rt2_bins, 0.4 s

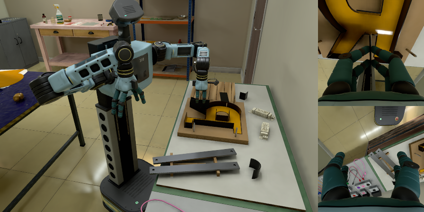R 337 -270 326, 0 0 -100, 0 100 0, 112, tips 19 -66 131, 19 66 131, -19 66 131, -19 -66 131. L 385 219 148, 0 1 -100, 51 -86 -1, 0, tips 19 5 131, 19 -8 131, -19 -7 131, -19 6 130. Base. Camera 957 -815 794, -56 66 -50, 77 63 -3

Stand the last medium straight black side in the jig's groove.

0 128 128 128 128 128 128 0 128 128 128 128 128 128 128 128 128 128 128 128 128 118 96 128 128 121 255 128 128 128 128 128 128 128 128 128 128 128 128 128 128 128
